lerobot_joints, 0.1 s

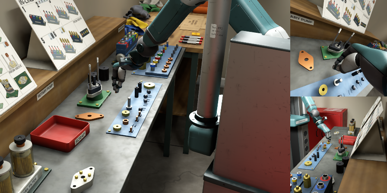R joints -74 41 100 -2 18, 208 618 902, -16 13 -98, 50 86 4, 0, tips 16 39 124, 17 55 125, 6 45 62. Torso joints 637. Base. Camera -890 -65 1472, 81 41 -42, 47 -88 3
{"j1.pos": -74.3, "j2.pos": 41.3, "j3.pos": 99.9, "j4.pos": -1.8, "j5.pos": 18.3, "grip.pos": 0, "thumb_x.pos": 16.5, "thumb_y.pos": 39.2, "thumb_z.pos": 124.4, "index_x.pos": 16.9, "index_y.pos": 55.2, "index_z.pos": 125.3, "middle_x.pos": 6.3, "middle_y.pos": 45.0, "middle_z.pos": 62.3, "t1.pos": 637.2, "forward.pos": 0.0, "left.pos": 0.0, "turn_left.pos": 0.0}

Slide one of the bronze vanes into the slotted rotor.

{"j1.pos": -74.3, "j2.pos": 40.7, "j3.pos": 99.2, "j4.pos": -0.6, "j5.pos": 18.3, "grip.pos": 0, "thumb_x.pos": 18.5, "thumb_y.pos": 49.5, "thumb_z.pos": 121.1, "index_x.pos": 18.4, "index_y.pos": 44.7, "index_z.pos": 121.6, "middle_x.pos": 6.3, "middle_y.pos": 45.0, "middle_z.pos": 62.1, "t1.pos": 637.3, "forward.pos": -0.1, "left.pos": 0.0, "turn_left.pos": 0.0}
